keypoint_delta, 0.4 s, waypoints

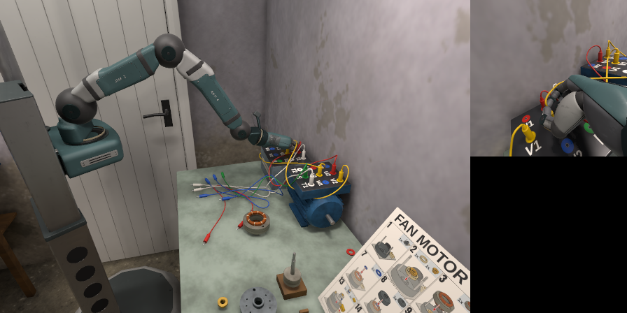R 205 513 1000, 50 58 64, 80 -3 -60, 0, tips 18 38 106, 20 50 108, 6 44 71. Base. Camera 657, -2 49 87, 100 3 0

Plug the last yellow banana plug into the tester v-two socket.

R500514502493501502501501496t499492501i498513500m500500502 B500500500
